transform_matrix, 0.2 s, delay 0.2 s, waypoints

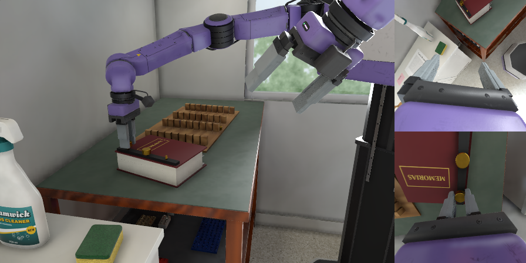R 637 -426 96, -1 0 -100, 81 59 0, 24. L 578 71 321, 21 -62 -76, -87 24 -44, 94. Base. Camera 978 406 436, -55 -77 -34, -81 58 -1
right matrix: -0.591 0.807 -0.005 0.637 0.807 0.591 0.003 -0.426 0.006 -0.002 -1.000 0.096; gripper: 0.024
left matrix: -0.453 -0.866 0.214 0.578 -0.750 0.240 -0.616 0.071 0.482 -0.439 -0.758 0.321; gripper: 0.094
base: 0.000 0.000 0.000

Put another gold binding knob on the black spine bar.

right matrix: -0.588 0.809 0.002 0.637 0.809 0.588 0.007 -0.425 0.004 0.006 -1.000 0.091; gripper: 0.000
left matrix: -0.453 -0.865 0.214 0.578 -0.750 0.240 -0.617 0.072 0.482 -0.440 -0.758 0.321
